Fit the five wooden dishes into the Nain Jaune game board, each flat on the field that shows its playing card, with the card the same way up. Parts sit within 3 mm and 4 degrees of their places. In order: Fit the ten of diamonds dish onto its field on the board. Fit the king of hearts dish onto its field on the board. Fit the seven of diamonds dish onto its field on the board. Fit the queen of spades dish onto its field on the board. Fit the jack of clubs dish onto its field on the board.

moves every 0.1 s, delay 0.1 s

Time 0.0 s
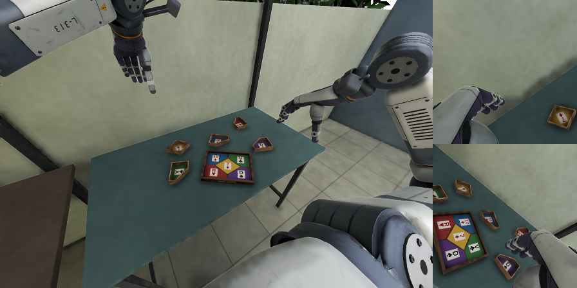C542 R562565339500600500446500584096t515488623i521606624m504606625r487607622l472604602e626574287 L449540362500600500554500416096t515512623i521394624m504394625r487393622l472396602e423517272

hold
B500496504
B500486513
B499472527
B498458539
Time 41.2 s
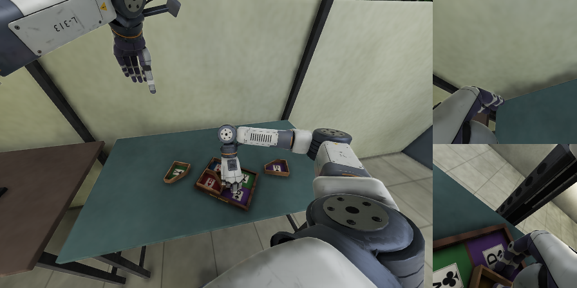C542 R519634334497600507517507402016t514531624i524562625m506562625r490541560l478540554e588578333 L449540362500600500554500416096t515512623i521394624m504394625r487393622l472396602e423517271

R501487501r500500502l500500502
R505475502500502500500
R522473507499505500500r500500502l501500502
R540478513499507499500r500500502
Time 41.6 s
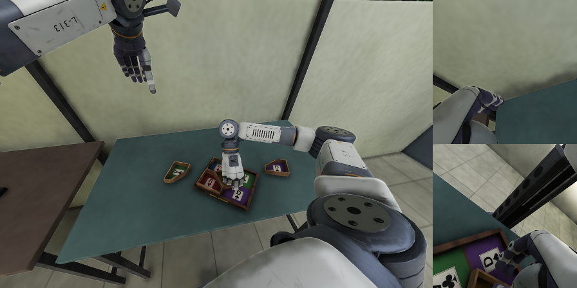C542 R520627335497600507515507401016t514531624i524562625m506562625r490541562l478540557e590576333 L449540362500600500554500416096t515512623i521394624m504394625r487393622l472396602e423517271

R551486517499509499500r500500502l500500502
R555492518499509499500r500500502l500500502
R555496519499509500500
R554498518498509499500r500499501
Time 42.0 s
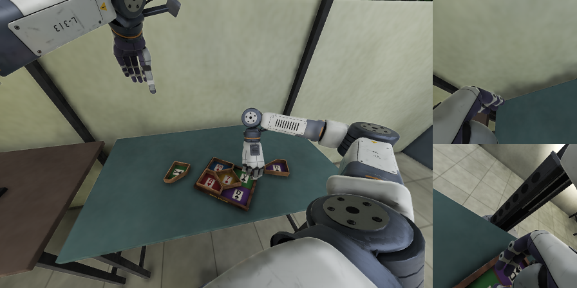C542 R542622342499600505503505400016t514531624i524562625m506562625r490541565l478539559e604567324 L449540362500600500554500416096t515512623i521394624m504394625r487393622l472396602e423517271

R554499519498509499500r500499501
R555502519499509499500
R550505517499508499500
R542508514499508499500
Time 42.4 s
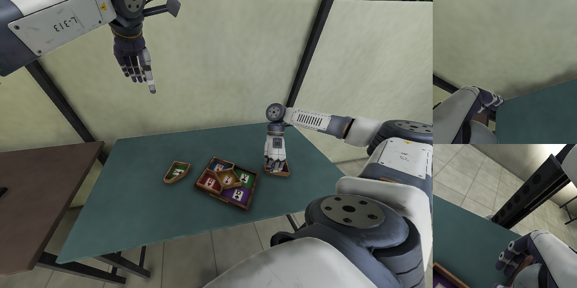C542 R564622350500600503490503401016t514531624i524562625m506562625r490540566l478539559e613560315 L449540362500600500554500416096t515512623i521394624m504394625r487393622l472396602e423517271

R525508508
R509508503
R500505500
hold
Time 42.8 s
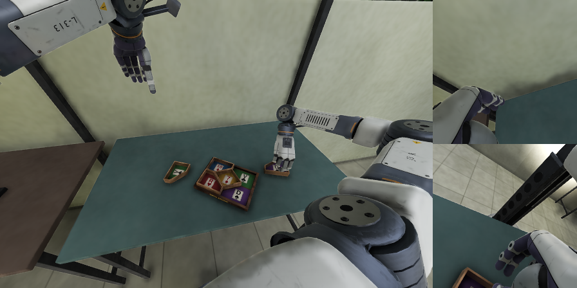C542 R573625353500600502484502401016t514531624i524562625m506562625r490540566l478539559e615557312 L449540362500600500554500416096t515512623i521394624m504394625r487393622l472396602e423517271

hold
hold
R499512500
R499523500500501501500
R500527500
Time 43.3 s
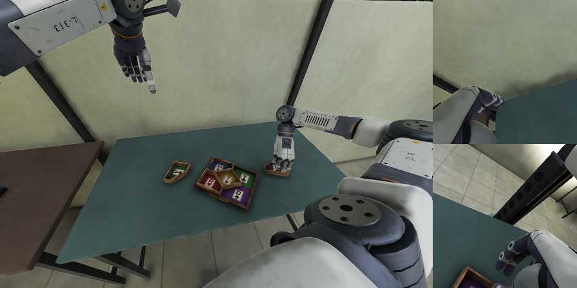C542 R573627353501600502484503401016t514531624i524562625m506562625r490540566l478539559e615558312 L449540362500600500554500416096t515512623i521394624m504394625r487393622l472396602e423517272

R500521500
R500512500
R500504500
hold
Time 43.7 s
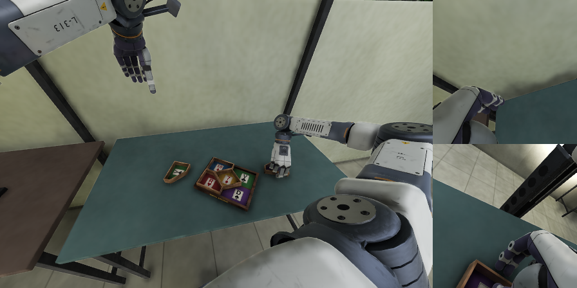C542 R573636353500600502483502401016t514531624i524562625m506562625r490540566l478539559e614560314 L449540362500600500554500416096t515512623i521394624m504394625r487393622l472396602e423517271

hold
Rt501505500i500496500m500495500
hold
Rt500505500i499495500m500495500
Rt500504500i499495500m500495500
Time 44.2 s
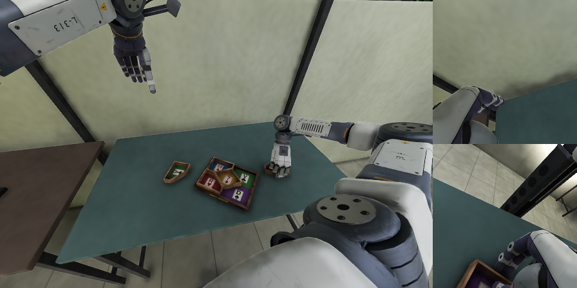C542 R573636353500600502483502401010t515535624i524560625m506559625r490540566l478539559e614560314 L449540362500600500554500416096t515512623i521394624m504394625r487393622l472396602e423517271

Rt500504500i500495500m500495500
Rt500504500i500495500m500495500
Rt500500499i500495500m500499500
Rt500506498i499498499m500497498r500500499
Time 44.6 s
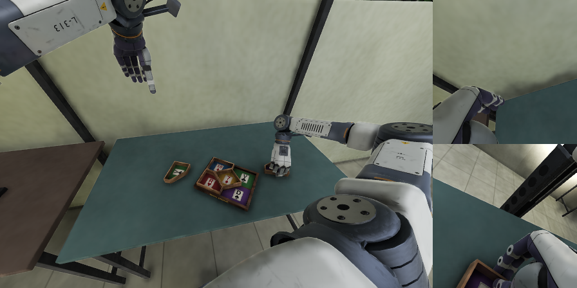C542 R573636353500600502483502401001t515538625i524554626m506554626r490540566l478539559e614560314 L449540362500600500554500416096t515512623i521394624m504394625r487393622l472396602e423517271

Rt501513495i499496497m499495496r500500497l501500498
Rt502519493i498495497m499493496
R500494500i498494497r500500497l501500497
R500483500t502516494i498493497r500500497
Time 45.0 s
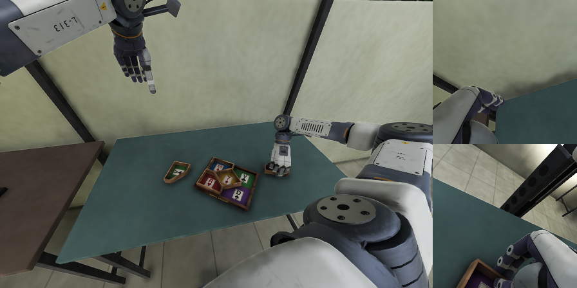C542 R573636353500600502483502401000t515540624i524554625m506553625r490540564l479539558e614560314 L449540362500600500554500416096t515512623i521394624m504394625r487393622l472396602e423517271

R493473496500501500500t502515494l501500498
R482467489500503500500m500492496r500500497l500500498
R470471480500505500500
R460479474500506500500r500501497l500500498
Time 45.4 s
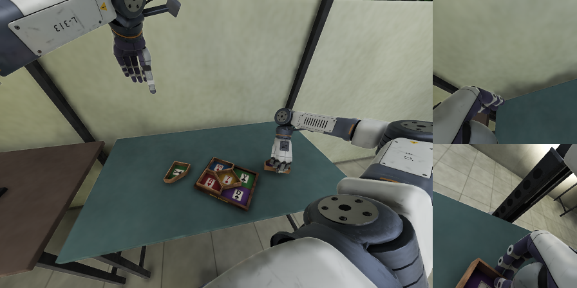C542 R570626351500600502482502402000t515540624i523554625m506553625r490540561l479540555e615558312 L449540362500600500554500416096t515512623i521394624m504394625r487393622l472396602e423517271

R455488470500507500500
R452493469500507500500r500501498l500501498
R451496469499507500500
R451497469499507501500
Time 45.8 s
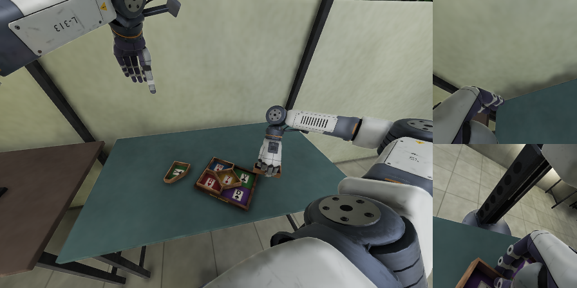C542 R552620339501600503473503404000t515540624i523554625m507553625r490541558l479540553e615557312 L449540362500600500554500416096t515512623i521394624m504394625r487393622l472396602e423517271

R452499469500507501500r500501499l500501498
R452501469500507501500e487512516
R453503470500507501500e483513518
R458505473500507501500t501515494r499501499e482515517
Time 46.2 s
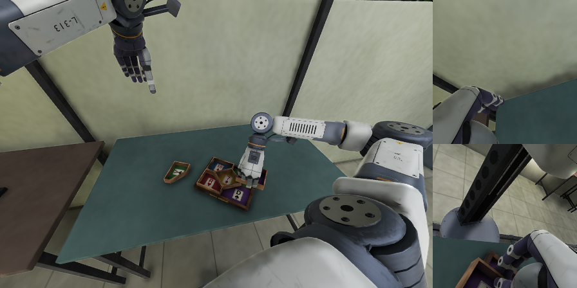C542 R532619326501600503463503407000t515540624i523554625m507553625r490542557l478541551e610563318 L449540362500600500554500416096t515512623i521394624m504394625r487393622l472396602e423517272

R470508481500505501500e485512513
R485509491
R497506498
hold
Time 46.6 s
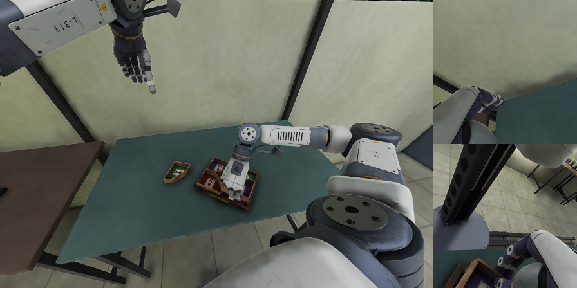C542 R519622318501600503457503410000t515540624i523554625m507553625r490542556l478541551e605567323 L449540362500600500554500416096t515512623i521394624m504394625r487393622l472396602e423517271

hold
hold
R500506501501498500500
R500512501501496499500
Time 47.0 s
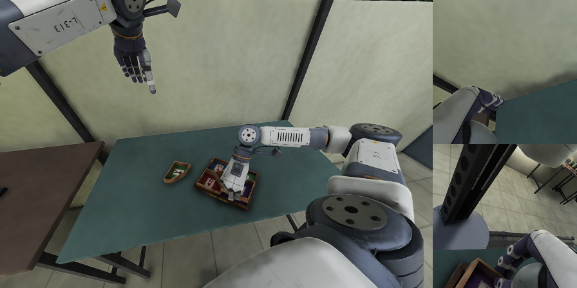C542 R519623318500600503457502410000t515540624i523554625m507553625r490542556l478541551e605567323 L449540362500600500554500416096t515512623i521394624m504394625r487393622l472396602e423517272

R500513500
R500510500501498500500
R500508502
R499508503
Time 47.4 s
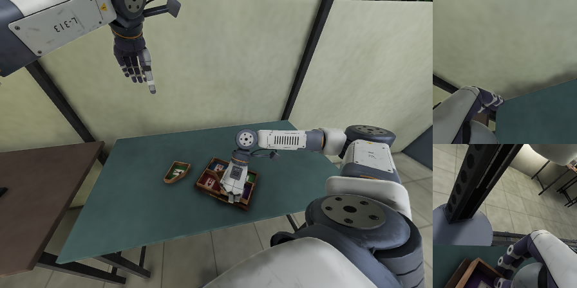C542 R519627318501600504461504408000t515540624i523554625m507553625r490542556l478541551e604569324 L449540362500600500554500416096t515512623i521394624m504394625r487393622l472396602e423517271

R499507503
R499506501
R500505500
R500505500
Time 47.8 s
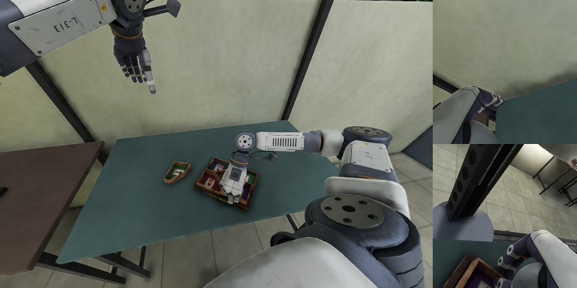C542 R519630319500600504461504408000t515540624i523554625m507553625r490542556l478541551e603570324 L449540362500600500554500416096t515512623i521394624m504394625r487393622l472396602e423517271

R500506500
R500506499
R500506499
R500505500
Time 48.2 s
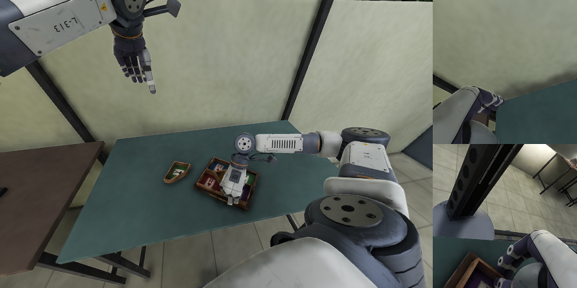C542 R519633319500600504461504408000t515540624i523554625m507553625r490542556l478541551e603571324 L449540362500600500554500416096t515512623i521394624m504394625r487393622l472396602e423517271

hold
hold
Rt501511496i499495498m499494497r500501500
Rt500504499i500498499m500498499r500501500
Rt500499500i500501500m500501500r500499500
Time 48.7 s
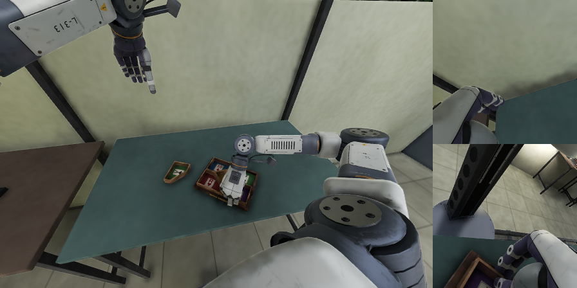C542 R519634319500600504461504408000t515539624i523554625m507554625r490543556l478541551e603571325 L449540362500600500554500416096t515512623i521394624m504394625r487393622l472396602e423517272

Rt500497500i500503500m500503500r500499500
Rt500495500i500505500m500505500
Rt500493500i500507500m500508500r500499504l500500503
Rt500495500l500499503
Rr500499507l501498506
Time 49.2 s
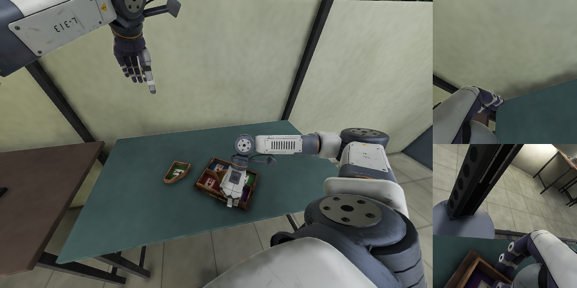C542 R519634319500600504461504408012t515533624i523560625m507560625r490541558l478541552e603571324 L449540362500600500554500416096t515512623i521394624m504394625r487393622l472396602e423517271

R500498500i501503501l501499503
R499488500500501500500i501501501r500500504
R497478502500504500500r500500502l500500502
R487477507499510500500i500499500r500500502
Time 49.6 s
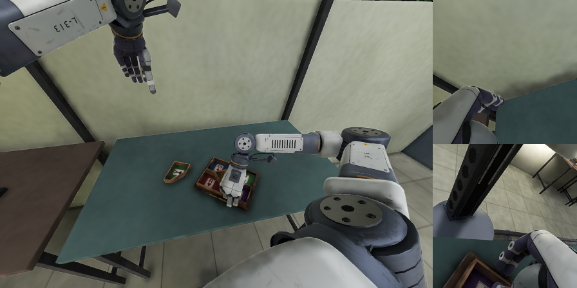C542 R519631319500600504460504409016t515532624i524563626m507563625r490541564l479540556e603571324 L449540362500600500554500416096t515512623i521394624m504394625r487393622l472396602e423517271

R476482512499516500500
R468488517500519500500l500500502
R465492519500519500500
R464494519500519500500l501500501
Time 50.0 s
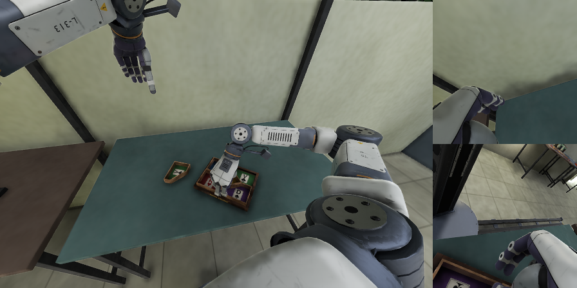C542 R508624324501600503440504420016t515532624i524563626m507563625r490541566l478539559e599571327 L449540362500600500554500416096t515512623i521394624m504394625r487393622l472396602e423517271

R464495520500520500500e478506514
R463496520500520500500e477505514
R463498520500519501500e476506513
R462498521500520501500
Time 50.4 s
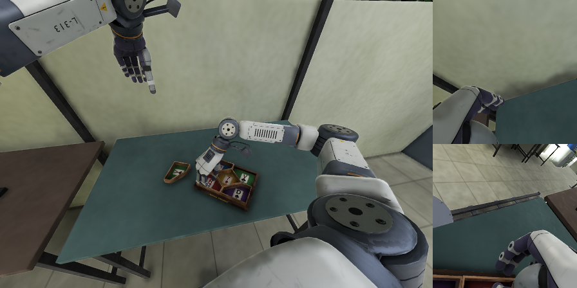C542 R493622332503600502420503440016t515532624i524563626m507563625r490541566l479540559e590575333 L449540362500600500554500416096t515512623i521394624m504394625r487393622l472396602e423517272

R462499521500520501500
R462499520500520500500
R462499520500519500500
R462500521501520500500
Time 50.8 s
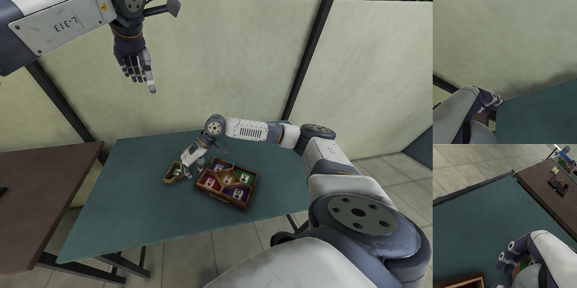C542 R477621341503600501406503465016t515532624i524563626m507563625r490541566l479540559e579578338 L449540362500600500554500416096t515512623i521394624m504394625r487393622l472396602e423517271

R463501520501520501500
R463501520500520501500
R464501520500519501500e469502507
R465502519501519500500e469498507
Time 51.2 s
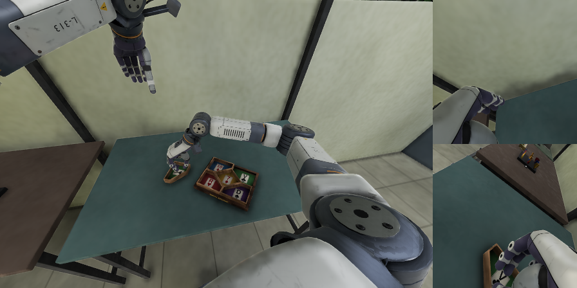C542 R461622349502600499400502493016t515532624i524563626m507563625r490541566l479540559e566580342 L449540362500600500554500416096t515512623i521394624m504394625r487393622l472396602e423517271

R466503518501520500500e470500505
R472505515501518500500
R479506511500515501500
R490507506500509501500
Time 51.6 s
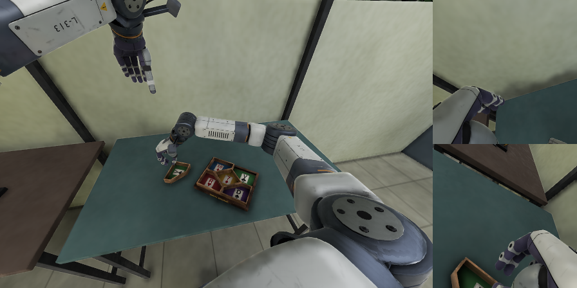C542 R449623356502600499402502519016t515532624i524563626m507563625r490541566l479540559e554580344 L449540362500600500554500416096t515512623i521394624m504394625r487393622l472396602e423517271

R497507502
R500505500
hold
hold
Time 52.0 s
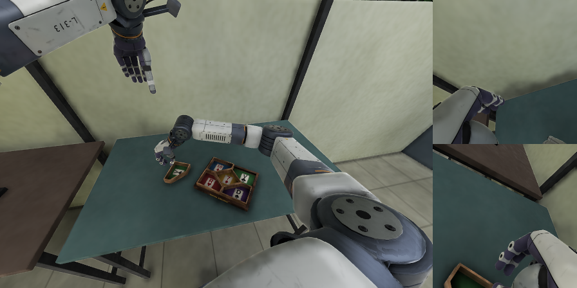C542 R447625357501600499403502524016t515532624i524563626m507563625r490541566l479540559e551582344 L449540362500600500554500416096t515512623i521394624m504394625r487393622l472396602e423517271

hold
R501512500
R501523500501500499500
R501527499
R500521500
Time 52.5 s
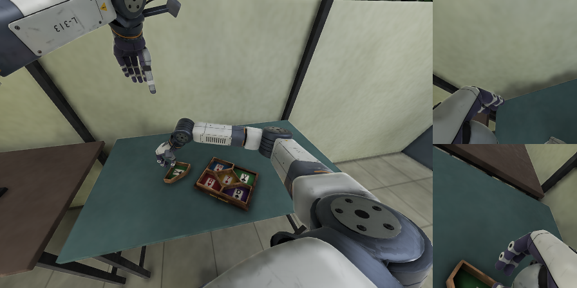C542 R447630357502600500403502524016t515532624i524563626m507563625r490541566l479540559e551584343 L449540362500600500554500416096t515512623i521394624m504394625r487393622l472396602e423517272

R500512500
R500504500
hold
hold
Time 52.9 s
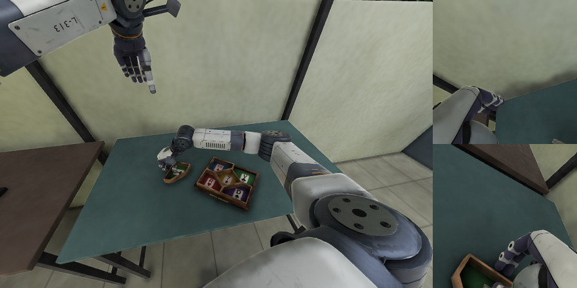C542 R447636357502600500403502524016t515532624i524563626m507563625r490541566l479540559e551586342 L449540362500600500554500416096t515512623i521394624m504394625r487393622l472396602e423517271

Rt500503501i500494500m500496501
hold
Rt500504500i500494500m500495500
Rt500506500i500494500m500494500
Ri500494500m500494500
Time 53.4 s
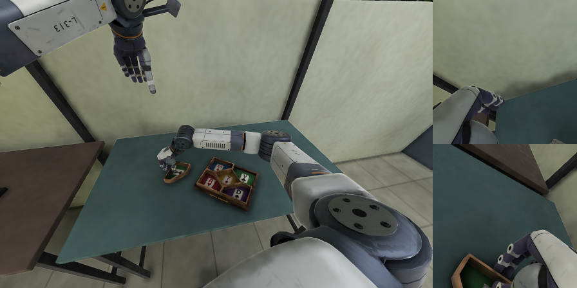C542 R447636357502600500403502524008t515535625i524557626m507559626r490541566l479540559e551586342 L449540362500600500554500416096t515512623i521394624m504394625r487393622l472396602e423517271

Rt500505500i500495500m500494500
R500494500t500503499i499497499m499498499
R500485500t501510496i498495497m499497497r500500499l500500499
R504476500500503500500t502516493i497492496m499494496r500500497l500500497
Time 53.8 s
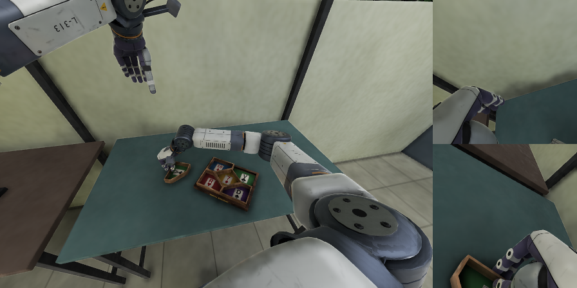C542 R447635357502600500403502524001t515537625i524553626m507554626r490541566l479540559e551586342 L449540362500600500554500416096t515512623i521394624m504394625r487393622l472396602e423517271

R511473500500509500500t502518493m499493496
R519476500500514500500i498492497r500500497
R527483500500517500500r500500497l501501498
R532489499500519500500l501501498e528492498
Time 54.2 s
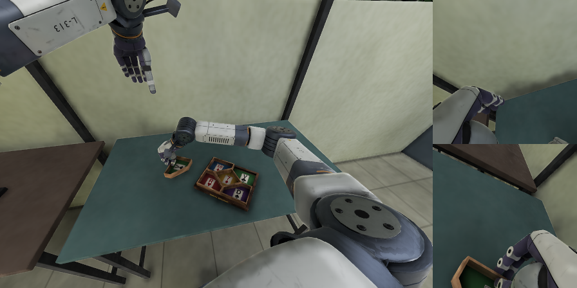C542 R451625357502600500406502535000t514540624i523553625m506554625r490540563l479540556e555582343 L449540362500600500554500416096t515512623i521394624m504394625r487393622l472396602e423517271

R534493499500519500500i498491496r500500497l501501498
R535494499500520499500l500500498
R536496499499520499500r500501497l500500498
R537496499499519500500
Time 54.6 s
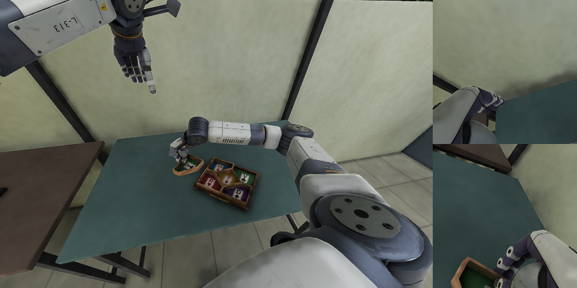C542 R465621357502600500420502559000t514539624i524552625m505554625r490540560l479541554e567580342 L449540362500600500554500416096t515512623i521394624m504394625r487393622l472396602e423517271

R537497500500519500500i498492497r500501498l500501498
R536497500500519499500
R537498499500520499500
R537498499500519499500r500501499
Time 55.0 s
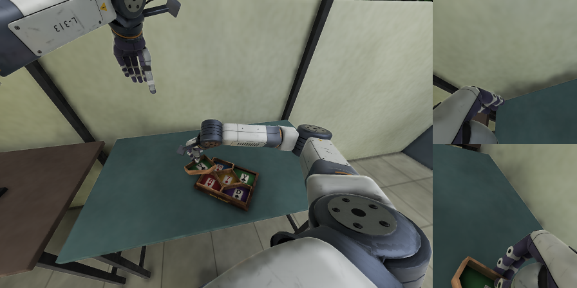C542 R481620357501600499440502580000t514540624i524553625m505554625r490541557l478541552e578578338 L449540362500600500554500416096t515512623i521394624m504394625r487393622l472396602e423517271

R538498499500519499500
R537499499499519500500
R537500499499519500500e522489489
R537500500500519499500
